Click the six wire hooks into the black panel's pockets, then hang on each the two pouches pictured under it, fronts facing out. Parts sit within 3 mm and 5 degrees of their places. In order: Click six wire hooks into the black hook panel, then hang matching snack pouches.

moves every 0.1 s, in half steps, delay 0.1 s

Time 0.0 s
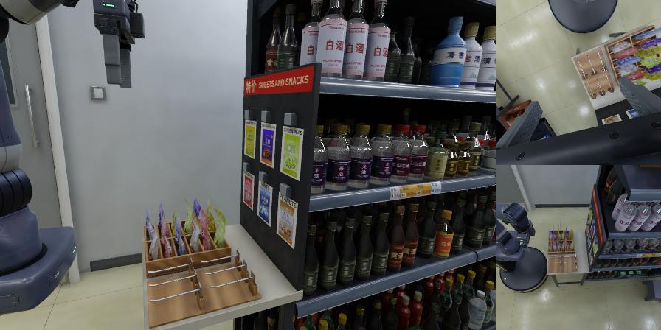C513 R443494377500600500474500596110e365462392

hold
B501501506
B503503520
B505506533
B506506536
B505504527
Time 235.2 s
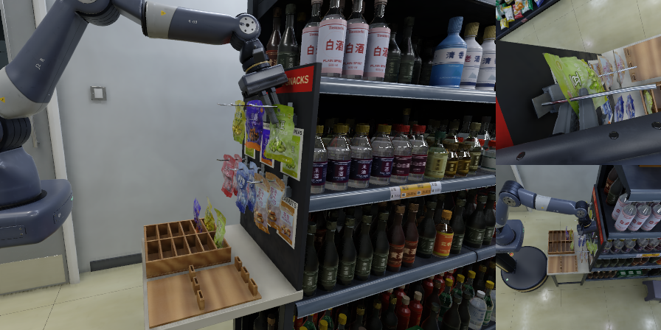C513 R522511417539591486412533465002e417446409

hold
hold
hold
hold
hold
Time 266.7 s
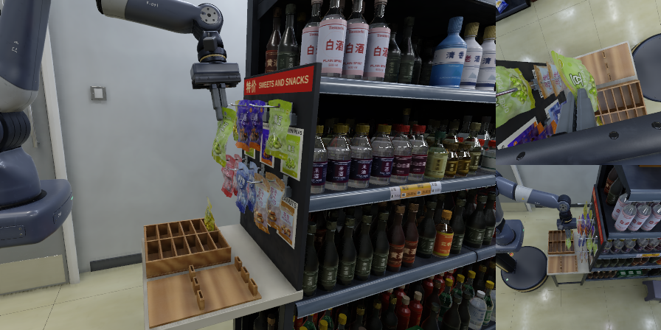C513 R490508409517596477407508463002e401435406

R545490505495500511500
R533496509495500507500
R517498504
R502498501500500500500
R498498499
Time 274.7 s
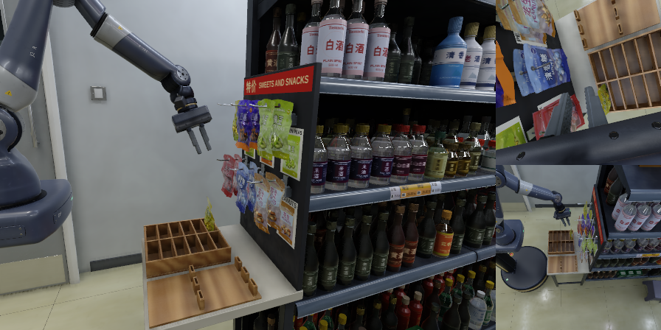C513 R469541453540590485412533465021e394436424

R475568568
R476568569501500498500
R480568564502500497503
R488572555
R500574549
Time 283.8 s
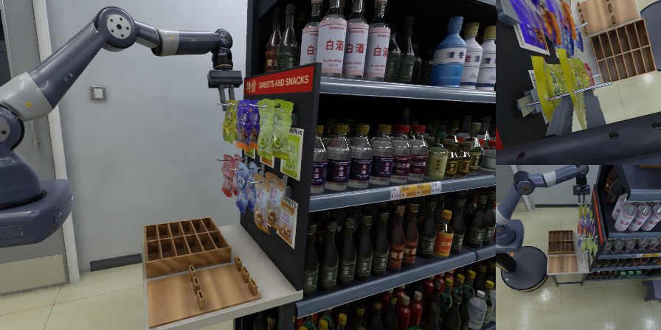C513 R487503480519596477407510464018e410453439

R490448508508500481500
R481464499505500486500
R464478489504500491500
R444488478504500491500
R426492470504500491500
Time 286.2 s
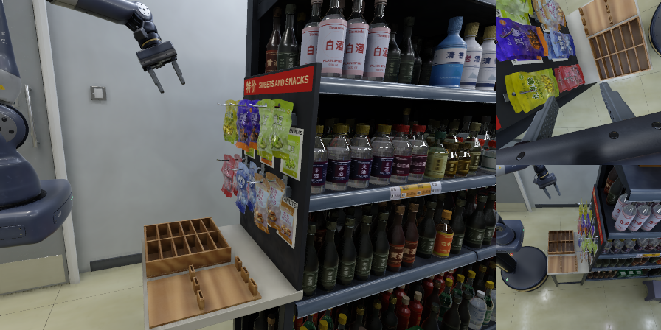C513 R444490465547588489415541466060e366426405

done
